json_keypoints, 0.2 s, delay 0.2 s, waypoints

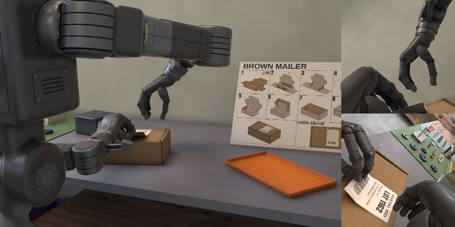R 513 -50 127, -1 3 -100, -30 95 3, 36, tips 15 21 124, 21 73 125, 4 72 125, -13 73 122, -27 75 109. L 401 -31 100, 90 1 -44, -42 -27 -87, 0, tips 15 -40 123, 21 -50 125, 4 -53 124, -13 -52 121, -27 -49 110. Base. Camera -586 -718 427, 85 47 -22, 48 -88 -4
{"right": {"points": [514.2, -52.9, 247.3, 521.6, -76.4, 126.5, 504.8, -22.9, 128.1], "thumb": [15.0, 21.4, 124.4], "index": [21.3, 72.6, 125.0], "middle": [3.9, 72.4, 125.4], "ring": [-12.5, 72.6, 121.9], "little": [-27.2, 75.0, 108.9]}, "left": {"points": [293.5, -32.5, 153.2, 397.1, -33.5, 91.8, 405.5, -28.0, 109.1], "thumb": [15.2, -39.9, 122.9], "index": [21.4, -49.8, 124.5], "middle": [4.5, -52.6, 124.4], "ring": [-12.8, -51.7, 120.7], "little": [-27.5, -49.3, 109.6]}, "base": [0.0, 0.0, 0.000]}

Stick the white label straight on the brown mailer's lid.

{"right": {"points": [512.8, -49.5, 245.6, 520.1, -73.4, 124.9, 502.9, -19.7, 126.4], "thumb": [15.0, 21.1, 124.4], "index": [21.3, 72.7, 125.0], "middle": [3.9, 72.0, 125.6], "ring": [-12.6, 72.5, 121.9], "little": [-27.2, 74.9, 108.9]}, "left": {"points": [293.6, -32.5, 153.6, 397.0, -33.7, 91.9, 405.5, -28.1, 109.5], "thumb": [16.4, -51.2, 118.7], "index": [20.3, -41.9, 121.1], "middle": [4.7, -49.4, 123.0], "ring": [-12.7, -51.5, 120.6], "little": [-27.6, -49.7, 109.6]}, "base": [-0.2, -0.2, 0.000]}
